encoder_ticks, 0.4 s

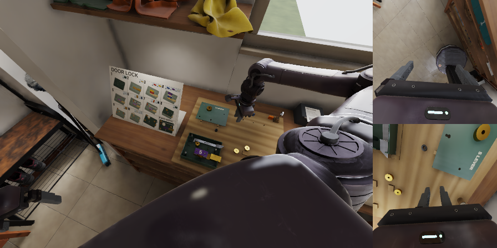R joints 64 89 -85 97 -70 -3 -146, 364 -499 104, 0 0 -100, 90 -43 0, 25. L joints -11 120 10 136 -67 19 146, 333 310 264, 0 0 -100, 0 -100 0, 110. Torso joints 798. Base. Head -30 56. Camera 116 -37 698, 49 -28 -83, -50 -86 0
2779,3056,1085,3154,1254,2011,384,25,1927,3411,2166,3599,1288,2259,3706,110,798,0,0,2048,1704,2680

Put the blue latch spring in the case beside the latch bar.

2763,3042,1104,2936,1254,2079,376,25,1926,3412,2166,3599,1288,2259,3706,110,798,0,0,2048,1706,2680
